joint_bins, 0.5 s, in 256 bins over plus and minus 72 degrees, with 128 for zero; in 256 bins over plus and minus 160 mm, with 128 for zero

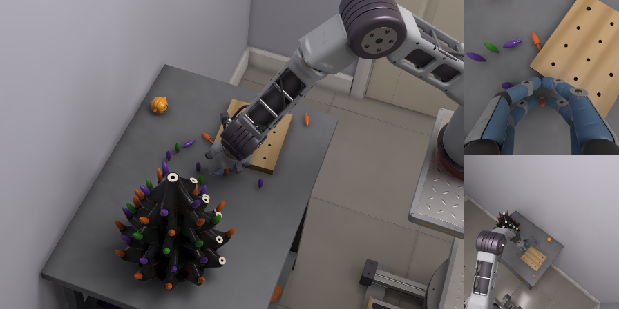R joints -30 46 104 -46 35 -150, 842 193 36, 27 -32 -91, -77 -63 0, 0, tips 18 -8 146, 18 8 147, -18 14 146, -18 -14 147. Torso joints 385. Camera 486 1271 1545, 18 -58 -79, -93 -35 4

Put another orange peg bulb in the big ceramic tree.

128 126 128 130 129 126 0 128 128 128 128 127 128 128 127 128 128 130 128 128
